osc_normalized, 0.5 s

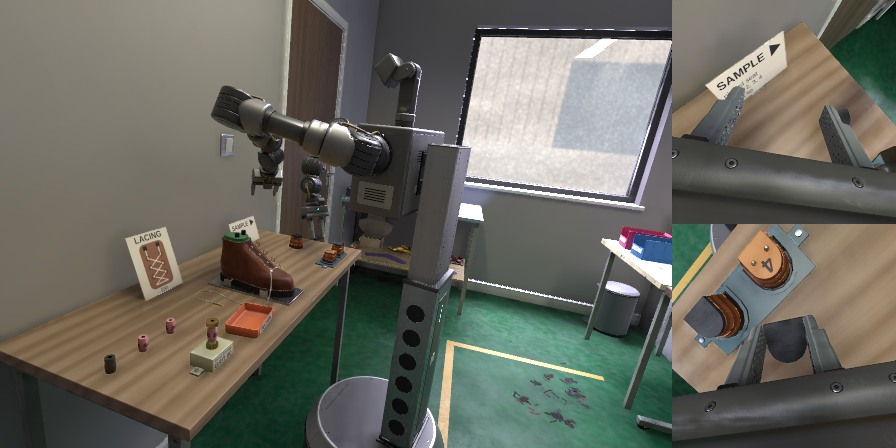R 380 -47 97, -32 12 -94, 36 93 0, 38. L 578 71 257, 51 -43 -74, -64 -77 0, 76. Base. Camera -401 1191 544, 47 -84 -26, -85 -51 9

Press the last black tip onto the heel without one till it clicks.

[-0.248, 0.043, -0.041, 0.005, 0.000, 0.579, 0.48, 0.000, 0.000, 0.000, 0.000, 0.000, 0.000, -0.38, 0.000, 0.000, 0.000]
